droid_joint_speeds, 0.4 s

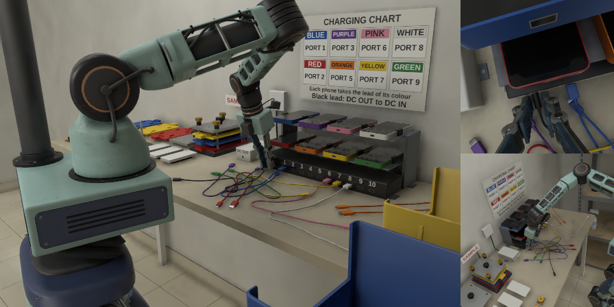R joints 9 72 64 94 -93 56 73, 573 305 29, 32 8 -94, 25 -97 0, 18. Torso joints 388. Base. Camera -117 -689 417, 47 84 -28, 87 -50 -3

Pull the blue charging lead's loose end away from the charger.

[0.12, -0.12, 0.07, 0.15, 0.10, 0.00, -0.11, 0.92, 0.000, 0.000, 0.000, 0.000]
